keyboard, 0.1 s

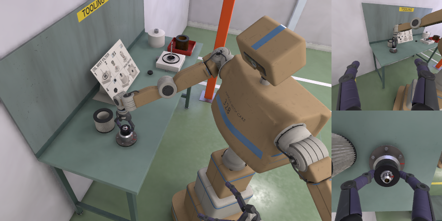R -201 1088 919, 0 100 0, 92 0 -39, 50, tips 0 -33 145, 0 34 146. L 193 772 349, -67 28 69, 70 -6 71, 126, tips 0 75 146, 0 -74 147. Base. Camera 2032, 2 71 70, 100 -3 0

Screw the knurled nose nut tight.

R> x24 thumb 0 -37 14 index 0 49 24
